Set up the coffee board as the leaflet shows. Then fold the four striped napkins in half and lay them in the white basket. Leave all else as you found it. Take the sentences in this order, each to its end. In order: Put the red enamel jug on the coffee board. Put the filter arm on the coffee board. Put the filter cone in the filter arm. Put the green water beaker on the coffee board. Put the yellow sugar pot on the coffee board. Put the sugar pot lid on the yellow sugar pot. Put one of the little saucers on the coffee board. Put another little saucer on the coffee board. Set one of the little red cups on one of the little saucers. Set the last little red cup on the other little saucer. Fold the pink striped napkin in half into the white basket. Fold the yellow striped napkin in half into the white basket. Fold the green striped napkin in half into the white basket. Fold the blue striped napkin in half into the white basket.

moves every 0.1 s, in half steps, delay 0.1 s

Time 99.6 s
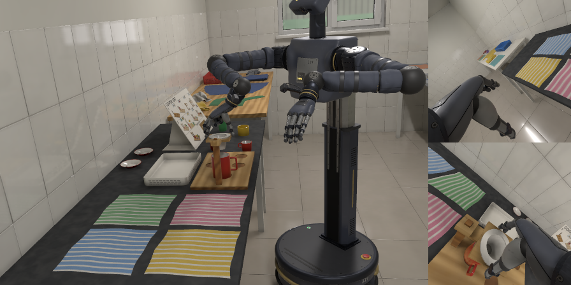C518 R494624664500600500401500516096t514491624i525604625m506605625r490542558l478541553e496560736 L557606574487597478551525582096t515512623i521396625m504394626r487394622l472396602e656568589

Rm500499500l500499503
Rr500500502l500500503
Ri500501500l500500502
Rr500500502
Rr500500502l500500501
Rl500500501
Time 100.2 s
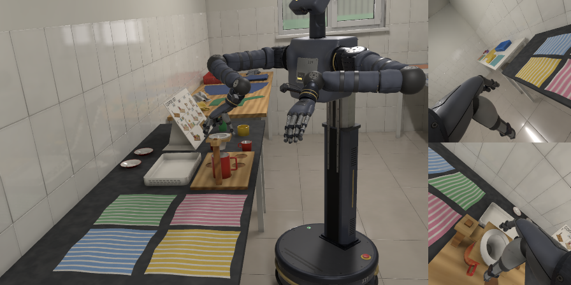C518 R494624664500600500401500516096t515488623i524606624m506607625r490541563l478540558e496560736 L557606574487597478551525582096t515512623i521396625m504394626r487394622l472396602e656568589

Rr500500502
R499494502e500492500
R499484502r500499501l501499501e501482498
R502470501r500499501e500482500
R502460501e500480504 Le500500500
R499452506
